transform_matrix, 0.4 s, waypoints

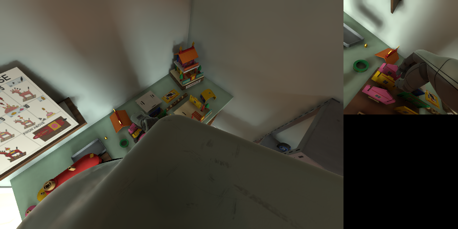R 383 -292 140, 9 -5 -99, 92 -38 10, 14, tips 20 40 149, 30 73 150, 8 73 150, -13 48 80. Base. Head -66 61. Camera 57 -60 909, 20 -44 -87, -91 -41 0
matrix: 0.388 0.917 0.089 0.383 0.921 -0.385 -0.053 -0.292 -0.014 0.102 -0.995 0.140; gripper: 0.014; thumb: 0.020 0.040 0.149; index: 0.030 0.073 0.150; middle: 0.008 0.073 0.150; ring: -0.013 0.048 0.080
base: 0.000 0.000 0.000
head: -1.152 1.063

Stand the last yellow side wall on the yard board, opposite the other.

matrix: 0.388 0.917 0.097 0.395 0.922 -0.385 -0.047 -0.274 -0.006 0.107 -0.994 0.124; gripper: 0.015
